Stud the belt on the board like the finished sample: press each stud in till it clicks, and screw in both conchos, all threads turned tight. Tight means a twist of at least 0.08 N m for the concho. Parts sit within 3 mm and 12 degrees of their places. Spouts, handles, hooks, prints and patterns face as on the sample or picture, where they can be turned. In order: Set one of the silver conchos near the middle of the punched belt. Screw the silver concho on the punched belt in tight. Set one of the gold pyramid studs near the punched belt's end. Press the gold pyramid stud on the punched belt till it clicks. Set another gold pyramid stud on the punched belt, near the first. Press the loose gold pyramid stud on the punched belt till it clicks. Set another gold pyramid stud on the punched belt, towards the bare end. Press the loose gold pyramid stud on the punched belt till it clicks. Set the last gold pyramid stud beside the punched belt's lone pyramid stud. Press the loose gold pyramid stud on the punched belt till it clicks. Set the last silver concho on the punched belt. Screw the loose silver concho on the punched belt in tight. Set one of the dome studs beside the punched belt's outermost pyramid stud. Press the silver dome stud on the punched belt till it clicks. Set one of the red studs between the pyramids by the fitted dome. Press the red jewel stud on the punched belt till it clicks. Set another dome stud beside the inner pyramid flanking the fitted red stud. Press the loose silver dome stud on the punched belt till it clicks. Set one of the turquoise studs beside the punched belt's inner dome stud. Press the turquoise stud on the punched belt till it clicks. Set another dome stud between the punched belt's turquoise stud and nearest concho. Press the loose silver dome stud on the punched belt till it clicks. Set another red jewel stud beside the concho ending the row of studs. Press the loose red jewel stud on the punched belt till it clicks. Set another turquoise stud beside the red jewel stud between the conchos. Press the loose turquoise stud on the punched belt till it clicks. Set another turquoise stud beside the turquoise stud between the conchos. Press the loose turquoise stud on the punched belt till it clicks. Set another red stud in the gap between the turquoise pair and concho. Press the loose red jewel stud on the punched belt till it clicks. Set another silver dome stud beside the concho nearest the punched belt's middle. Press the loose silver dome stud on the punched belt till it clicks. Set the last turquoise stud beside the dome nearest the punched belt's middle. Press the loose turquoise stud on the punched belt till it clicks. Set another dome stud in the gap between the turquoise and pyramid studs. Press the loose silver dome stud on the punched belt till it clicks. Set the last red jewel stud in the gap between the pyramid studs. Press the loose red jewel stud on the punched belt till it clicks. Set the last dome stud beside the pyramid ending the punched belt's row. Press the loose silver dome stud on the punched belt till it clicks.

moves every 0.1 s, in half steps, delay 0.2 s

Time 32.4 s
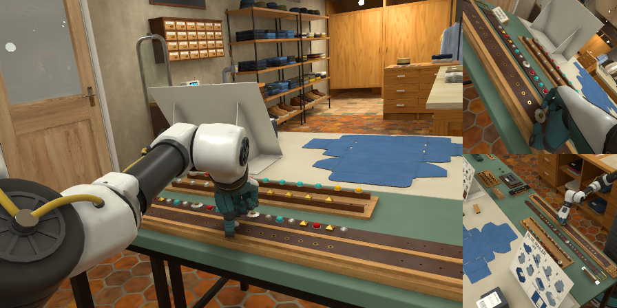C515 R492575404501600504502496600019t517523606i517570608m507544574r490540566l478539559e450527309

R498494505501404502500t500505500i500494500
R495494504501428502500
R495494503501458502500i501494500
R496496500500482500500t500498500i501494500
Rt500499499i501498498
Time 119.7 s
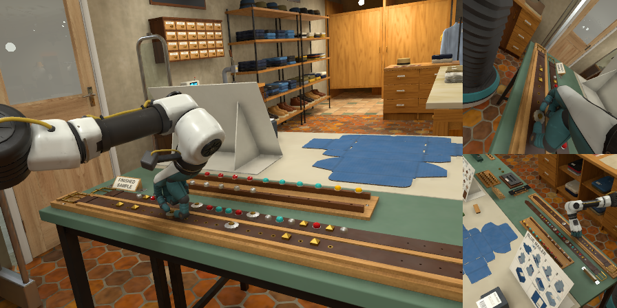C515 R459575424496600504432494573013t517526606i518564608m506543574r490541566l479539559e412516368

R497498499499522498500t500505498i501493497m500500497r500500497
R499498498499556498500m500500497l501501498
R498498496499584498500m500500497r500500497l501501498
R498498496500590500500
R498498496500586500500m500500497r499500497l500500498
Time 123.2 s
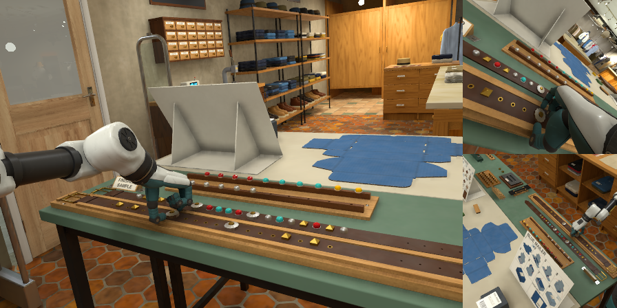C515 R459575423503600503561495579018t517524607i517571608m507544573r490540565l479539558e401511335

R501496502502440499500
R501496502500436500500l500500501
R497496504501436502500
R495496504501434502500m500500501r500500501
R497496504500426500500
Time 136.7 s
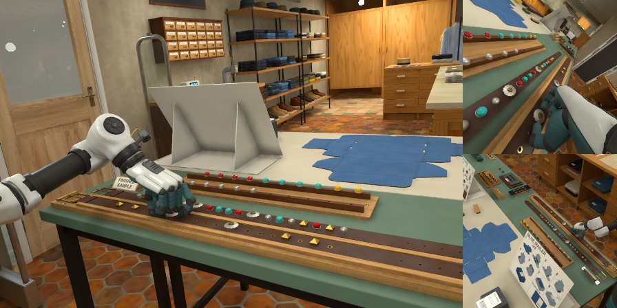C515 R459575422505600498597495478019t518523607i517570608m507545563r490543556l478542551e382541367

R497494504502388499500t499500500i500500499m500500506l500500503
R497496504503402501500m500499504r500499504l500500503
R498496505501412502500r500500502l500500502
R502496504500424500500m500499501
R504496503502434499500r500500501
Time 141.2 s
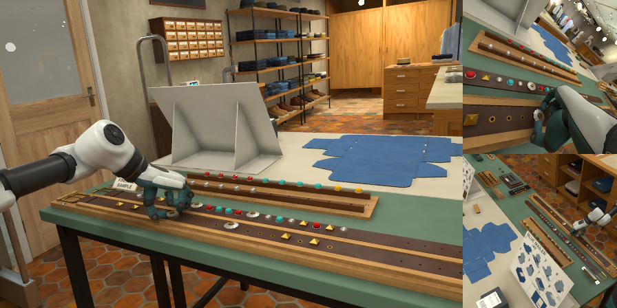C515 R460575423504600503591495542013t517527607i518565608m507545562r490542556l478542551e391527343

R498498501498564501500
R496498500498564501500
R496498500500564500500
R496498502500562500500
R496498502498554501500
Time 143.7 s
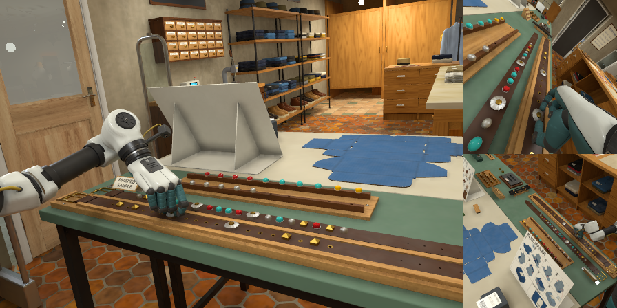C515 R459575422504600497573495432012t515528606i518565608m507545562r490543556l478542551e382542384

R497498504500526500500t505509496
R497498504500532500500
R499496503500526500500
hold
hold
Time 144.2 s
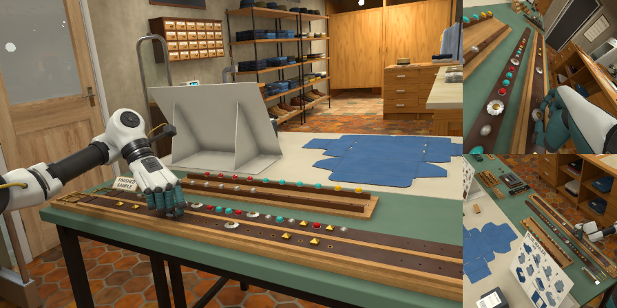C515 R458575422504600497563495423012t515528606i518565608m507545562r490543556l478542551e383541388

hold
Rt503505498i501493497
R499492503t499500500i500499500
R499480503t500498500i500502500
R498466501t499495501i499504500
R497450499t500490501i499511499m500499503r500499502l500499501
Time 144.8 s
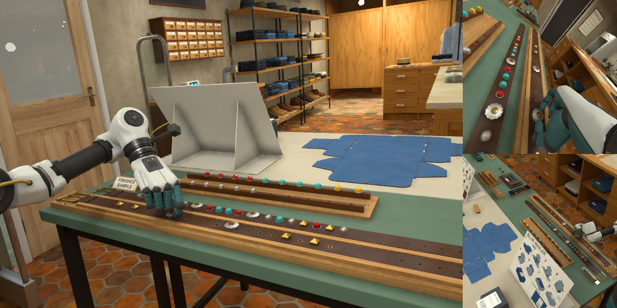C515 R458574423504600496559495420012t514528607i518565609m507545562r490543556l478542551e384540390

R497442499t500488502i498513501m500499506r500500504l501497503
R497456499r500500504l500498505
R497480499t501496501m500500506r500499503l500499503
Rt501499500m500500506r500497504l500500502
Rr500498504l501500502
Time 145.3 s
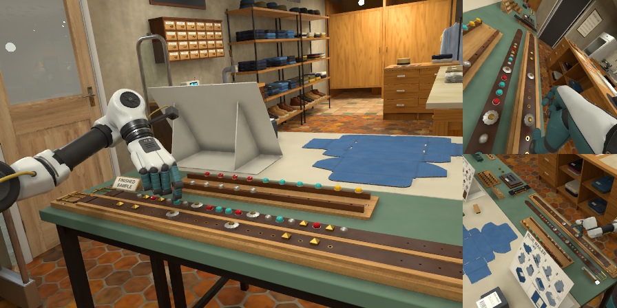C515 R458564423504600496559495419032t514515609i516579609m507544568r490543560l478539555e386539390

Rr500499503
Rm499500501r500500502l500500502
Rr500500502l500500502
R497496499
Rl500500502
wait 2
Rt500499501i500501501m500500501
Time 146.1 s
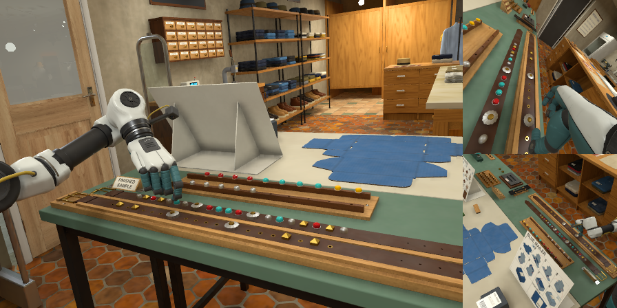C515 R458564423504600496559495419032t515514609i516580610m506544574r490540566l478539560e386539390

Rt501496507i500506509m500500512
Rt504487513i503516514m499513534
Rt500479513i504519512m499544547
Rt499480507i507517505m501557536
Rm502547514
Rt499495499m501524501
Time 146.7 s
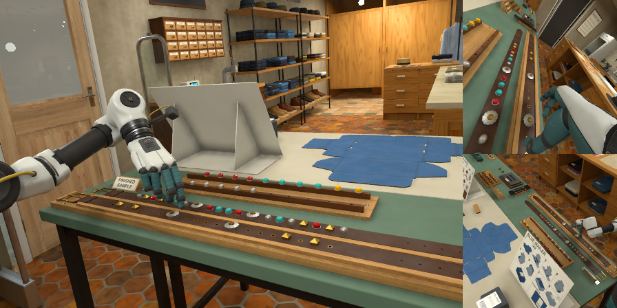C515 R458564422504600496559495419074t517496624i519600624m505571620r490540566l478539560e387539390

hold
Ri501500500
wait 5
R498496501500498500500t500502501i500498501m500499500
R499496507500484500500t500517501i500485501m500488500
R501498515500470500500t500516501i500486501
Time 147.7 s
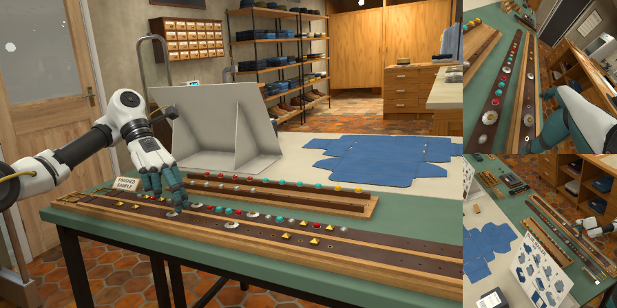C515 R458564423504600496559495419096t515488623i524606624m506606625r490540566l478539560e387539390

R503498525500460500500t500512500i500490500m500488500
R504498531500458500500t500511500i500490500m500488500
R504496536500458500500t500514500i500489500m500488500
R504496536500458500500t500514500i500490500m500488500
R504496536500460500500t500511500i500489500m500488500
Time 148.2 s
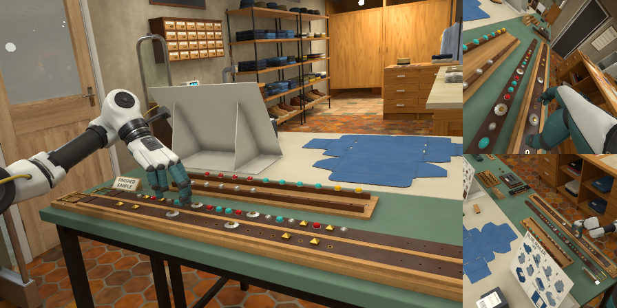C515 R459564427504600497576495436068t515507624i524588626m506590625r490540566l478539560e385540388

R506498535500460500500t500508500i500489500m500488500
R506496535502460499500t500500499i500498499m500499499l501500499
R506496535502458499500t500506499i499496499m500497499r500500498l501500498
R506496535500458500500t500499500i500497500m500499500r500500499l501500500
R506496535499460498500t500504500i500494500m500496500l500500499
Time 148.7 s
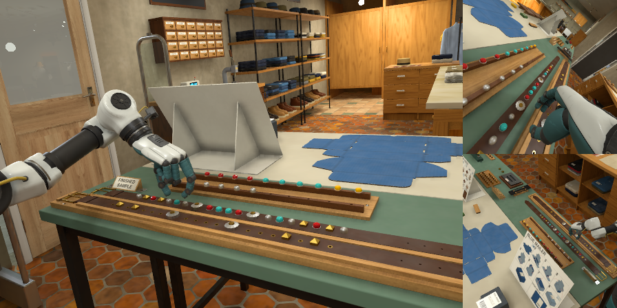C515 R461565436504600498594495466035t515523624i524572626m506573625r490540566l479539560e383541388

R506496535500460500500t500507498i500494499m500495499r500500497l500500498
R504496536500460500500t500501500i500499500m501500500r500500501l500500501
R505496533500460500500t500498501i500502501m501499501
R505496533502460499500m500500501
R506496535502458499500i500502500
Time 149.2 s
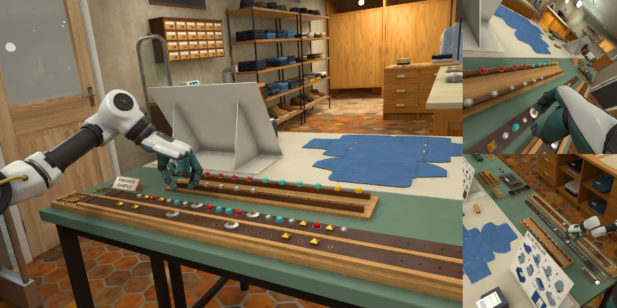C515 R463564445504600499600496500024t515528623i523566625m506569624r490540564l479539558e384541387

R506496535500458500500t500499500
R506496535500460500500
R504498536500460500500
R504498536500460500500
R506500535500458500500
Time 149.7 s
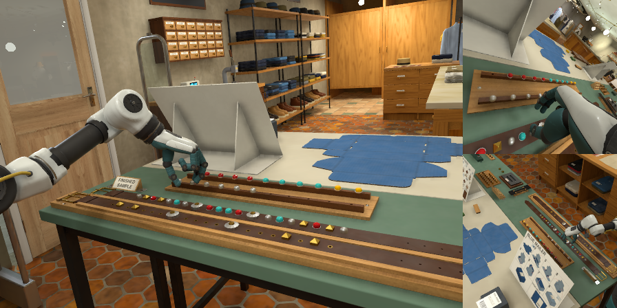C515 R465564453504600501594496535030t515524624i524569625m506569625r490540566l479539560e387539387

R506498535503458501500
R505502533501460502500
R505502533500460500500
R505504533500460500500
R503504530502458499500
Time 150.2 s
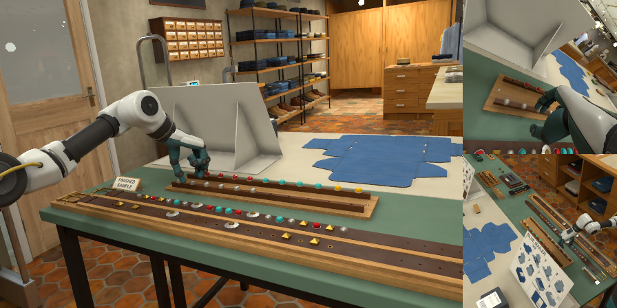C515 R466565462503600502576496565030t515524624i524570625m506569625r490540566l479539560e392536389

R502502523500462500500
R502500513500474500500
hold
hold
hold
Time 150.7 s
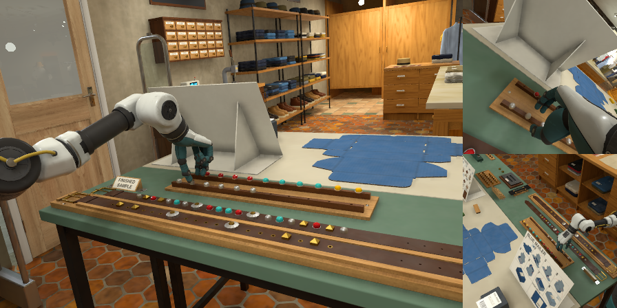C515 R468567469502600503552497585030t515524624i524570625m506569625r490540566l479539560e397532394

hold
R486504507t500505500i500495500m500495500
R476510514
R477516511t500505500i500495500m500495500
R490512502t500503499i500498499m500499499
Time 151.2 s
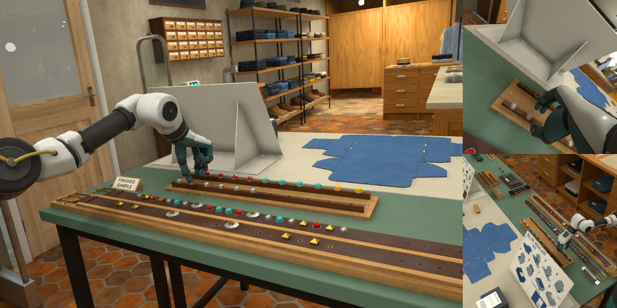C515 R467568469502600503551497586025t515526624i524567625m506567625r490540566l479539560e396532394

R497510499t500507498i500497499m500497499r500500497l500500498
R498506501t500501500i500499500m500499500r499500500l500500499
Rt500503500i500498500m500498500r500500499l500500499
R497500499t500501501i500497501m500496501r500500501l500500501
Rt500502501i500496501
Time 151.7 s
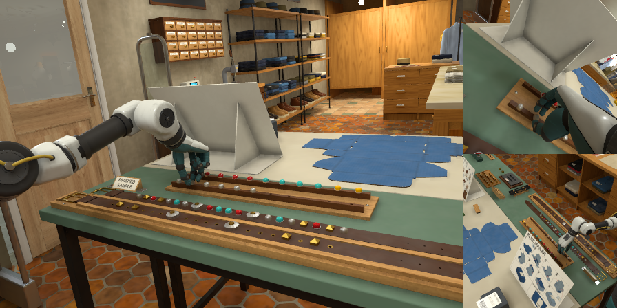C515 R465571470502600503551497586015t515532624i524563625m506563625r490540565l479539559e394533395

Rt500503500i500496500m500496500r500500501
Rt500504500i500494500m500495500
Rt500505500i500494500m500495500
Rt500499500i500494500m500500499
Rt500504499i499498499m500498499
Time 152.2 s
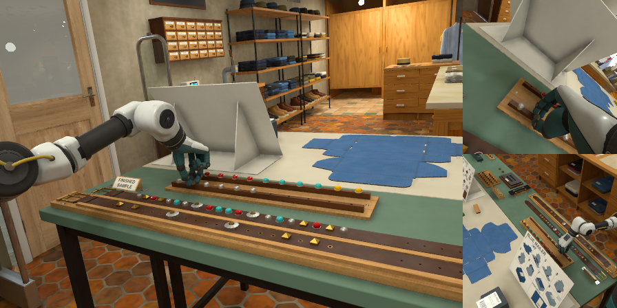C515 R465572470502600503551497586006t515535625i524557626m506557626r490540566l479539559e394533395

Rt500508497i499497498m500496498r500500498l500500498
Ri499499499m500497499r500500497l501500497
Rt501505498m500498499r500500497
Ri499498499r500500497l501501498
R497488499m500497499l500501498
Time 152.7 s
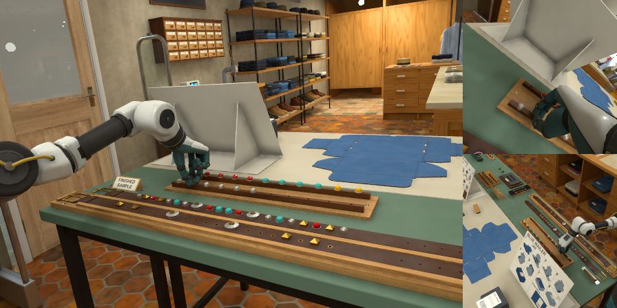C515 R465571470502600503552497586005t515536624i524556626m506557625r490540564l479539557e394533395

R496478500r500501498
R495468498t500505499i500497499r500501498l500501498
R489466496
R472472487r500501498
R451480477t500506498
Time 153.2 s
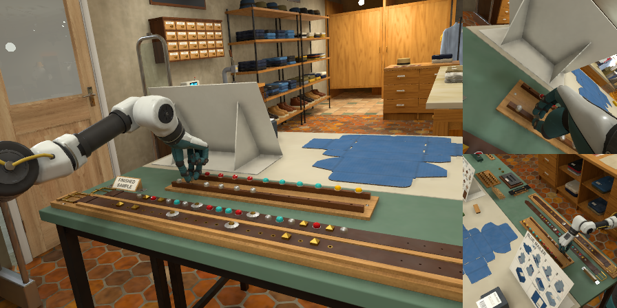C515 R465568470502600503552496586005t515536624i524555626m506556626r490541560l479541554e394533394

R428486461498498501500
R413490453i499497499m500497498l500500499
R404494448498496501500t501506498m500496498r499501499
R404496448498496501500
R404498448
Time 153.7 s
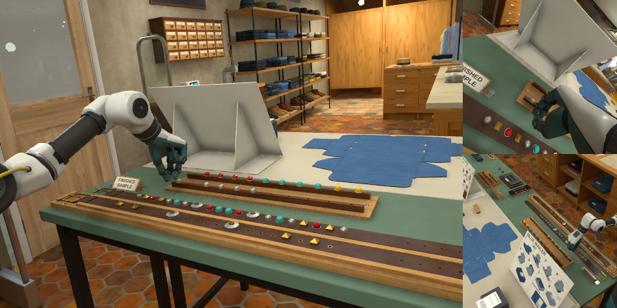C515 R450564462502600502551497586005t515536624i524555626m506556625r490542559l478541553e390538383

R405502450499498503500
R412506455497498504500
R421510460497496504500
R442510470
R459510480498498501500
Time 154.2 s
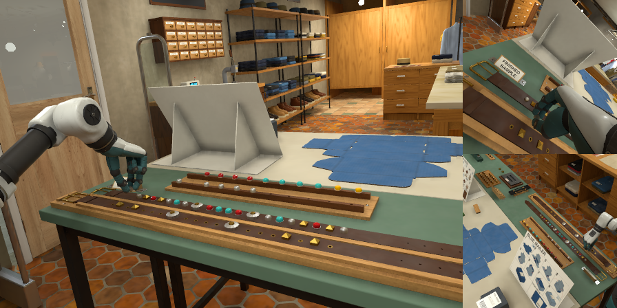C515 R428565450501600501549498587005t516536624i524555626m507556625r490542558l478541553e378542364

R478504491498498501500
hold
hold
hold
hold
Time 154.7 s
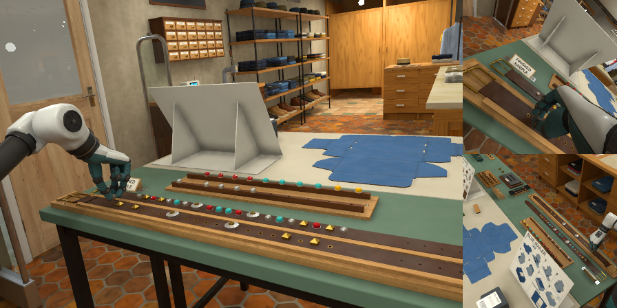C515 R421567446500600500547500588005t516536624i524555626m507556625r490542558l478541553e372543358

hold
R499498503
hold
hold
R499498503
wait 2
R485506511
R475512516
R478516515
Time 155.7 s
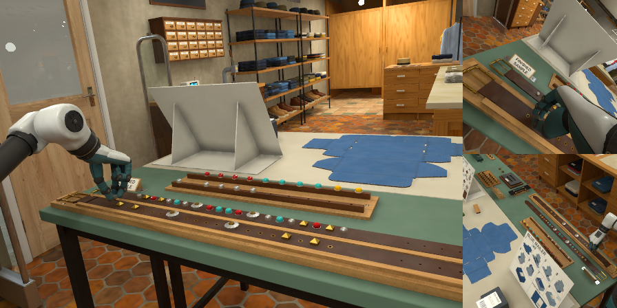C515 R421567446500600500547500588005t516536624i524555626m507556625r490542558l478541553e372544359

R490512507
R499510503
R500508500
hold
hold
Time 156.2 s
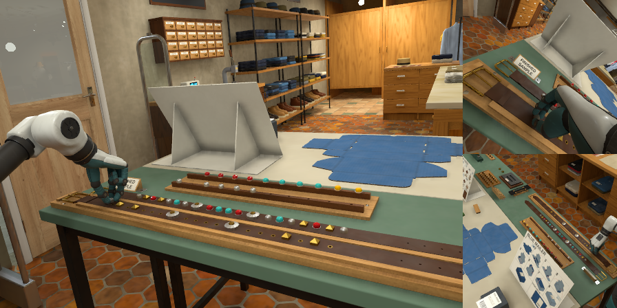C515 R418571448500600500547500588005t516536624i524555626m507556625r490542558l478541553e365547363

hold
hold
R498502501
hold
hold
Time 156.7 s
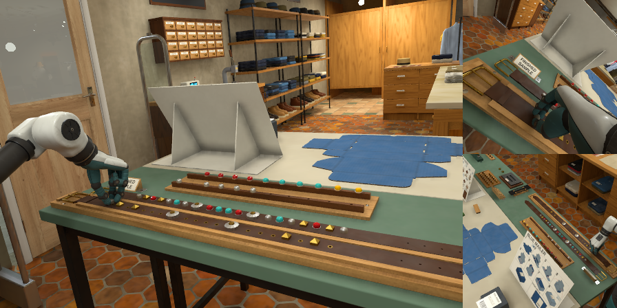C515 R418571448500600500547500588005t516536624i524555626m507556625r490542558l478541553e365547363

R498496501
R498492501
R498490501
R500492500
R500496500
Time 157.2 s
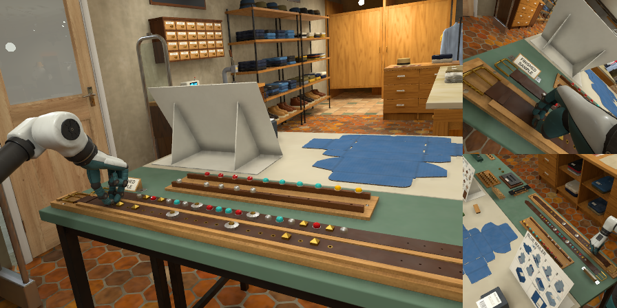C515 R418571448500600500547500588005t516536624i524555626m507556625r490542558l478541553e365546363

R498502501
R499504503
R499504503
R499502503
hold
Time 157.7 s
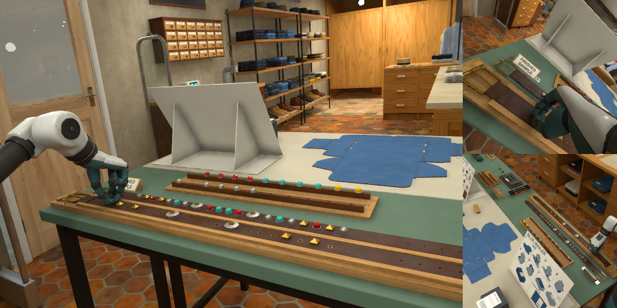C515 R418571448500600500547500588005t516536624i524555626m507556625r490542558l478541553e366546363

hold
R498496501t500505499i499498499m500498499r500500499
Rt500502500i500499500m500499500
R498494501t500499500i500501500m500501500r500500501
R496492502t500497500i500503500m500503500r500500501
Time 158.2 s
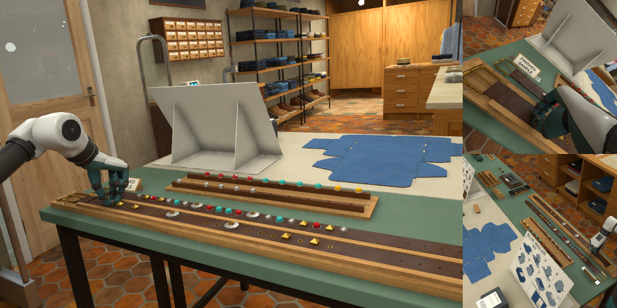C515 R418571448500600500547500588005t516536624i524555625m507556625r490542558l478541553e365546363

R496484502t500496500i500504500m500504500
R498480501t500503499i500497499m500498499r500498508l501498507
R499482503t500512497i499492498m499493498r500498506l501498505
R499490503t499505500i500495500m500496500r500499506l500499505
Ri500497501m500497501
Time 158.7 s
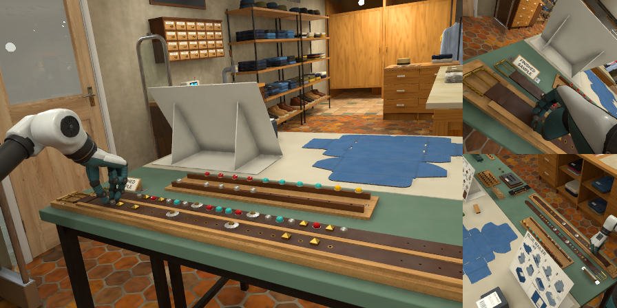C515 R418569448500600500547500588010t516533624i524558625m507559625r490541560l479540554e366546363

R496500502t500499502i500498501m500497501
R496502502t500502501m500496500
R498504501t500504500
R498508501t501506498i499496499m500497499r500500499
R498514501t501514495i498493497m499493497r500500497l501500498
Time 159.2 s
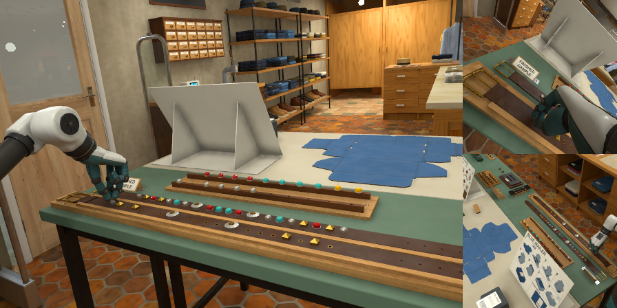C515 R418568448500600500547500588000t515539625i524551626m506552625r490540566l478539559e366546364

R497520499i498493497
R497524499t501511496i499495498m500497499r500500497l501501497
R495530498t502518493i498492497m500495498r500500497
R495534498t502519492i498491496r500500497l501500498
R495534498r500500497l500500498
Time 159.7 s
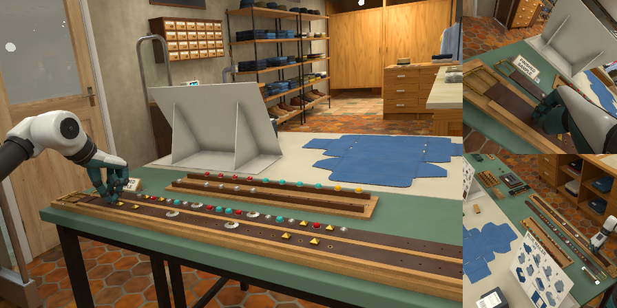C515 R418570448501600501547499588000t515542624i523549625m506547623r490540563l479539557e365546363

R495534498l500500498
Rr500501497l500500498
hold
Rr500501498l500501498
R495518498t502516493i497494497m500496499
R495492498t501507497i499500499m500502501r500500502l500500502
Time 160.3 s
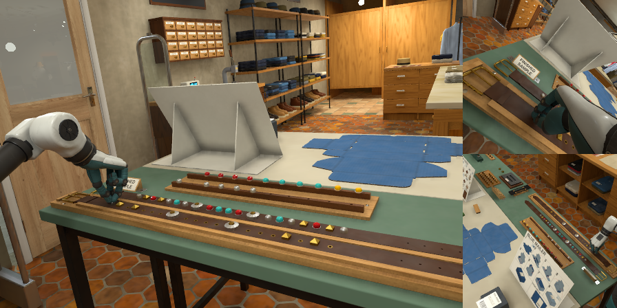C515 R418570448502600502547498588000t515543624i524548625m506547622r490541558l479540553e365546363

R507472506t500491500i500510500m501514502r500499504l500499504
R527464520500502500500t499486501i501514501m501516502r500499508l500499507
R552468535i501512501m500513502
R574480549502502499500i499507500r500501503l501499503
R589486557502502499500r500500501
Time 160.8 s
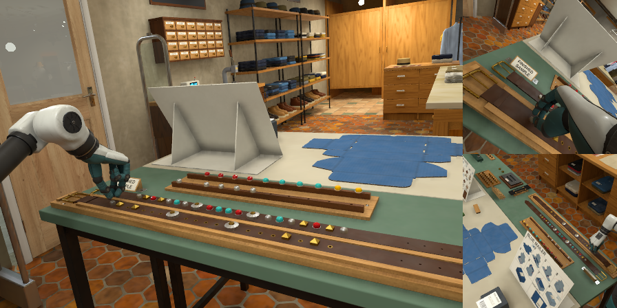C515 R420567449500600500548500588007t516536623i524558625m507559624r490540562l478540556e369546364

R597492560
R597496560502502499500
R595496561
R595496559501504497500
R594496557503504496500
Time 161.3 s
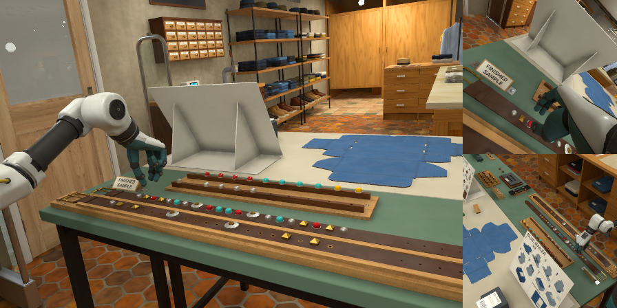C515 R442564462500600501549499587020t515529624i523565625m506564625r490540566l479539559e384541381

R594498557
R594502557
R586506554501502497500
R576510548
R551508533503502496500
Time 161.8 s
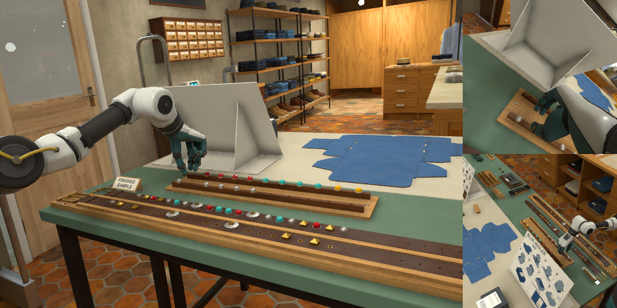C515 R465565477501600502551498586020t515529624i523565625m506564625r490540566l479539559e395530402

R523502516
hold
hold
R496498500
hold
